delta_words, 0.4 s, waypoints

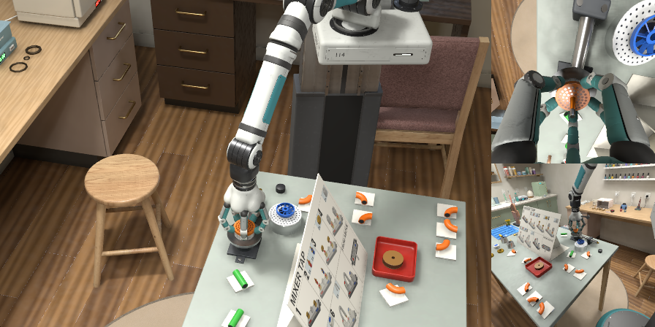R -8 1339 1327, 0 100 0, 56 0 -83, 52, tips 0 -35 147, 31 -10 147, 20 27 147, -20 27 147, -32 -11 146. Base. Camera 1419, 0 65 76, 100 0 0

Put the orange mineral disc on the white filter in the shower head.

R right 0 open 5t500497500i503499500m502503500r498503500l497499500 B500500500
